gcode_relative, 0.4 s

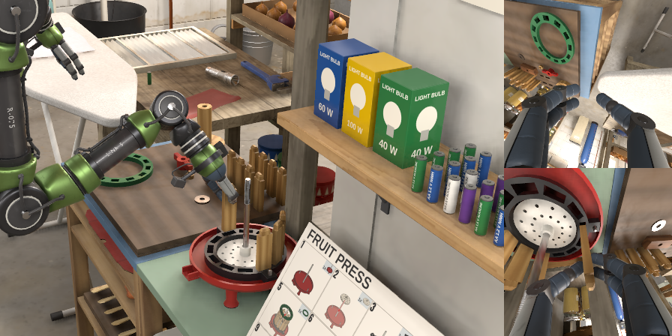R 500 -225 964, 49 12 -86, -10 99 8, 6, tips 0 -12 144, 12 11 146, -12 12 146. L 348 449 1034, 46 -26 -85, -4 95 -31, 24, tips 0 21 146, 12 -20 147, -12 -20 147. Base. Camera -115 -1528 1773, 41 79 -46, 90 -44 3

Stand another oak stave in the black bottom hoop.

T1 G91 G1 X0.2 Y1.4 Z-11.3 A0.1 B-0.4 C0.5 S0.0
T2 G91 G1 X0.3 Y0.0 Z-0.1 A0.0 B0.0 C0.0 S24.2
